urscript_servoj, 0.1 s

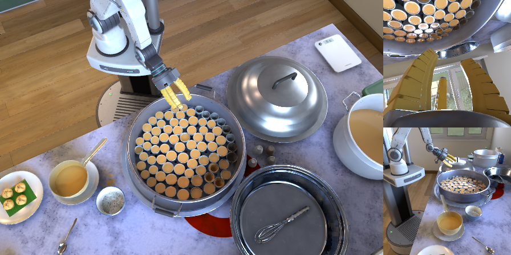R joints -50 27 140 -41 2, 361 366 273, 52 62 -59, -76 65 3, 50. Torso joints 534. Camera 947 463 1318, -42 -4 -90, -13 99 2
servoj([-0.8809, 0.4679, 2.4509, -0.7197, 0.0326])
rq_move(127)
set_torso([0.534])

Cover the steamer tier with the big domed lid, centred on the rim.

servoj([-0.9966, 0.5028, 2.3914, -0.7347, 0.1409])
rq_move(130)
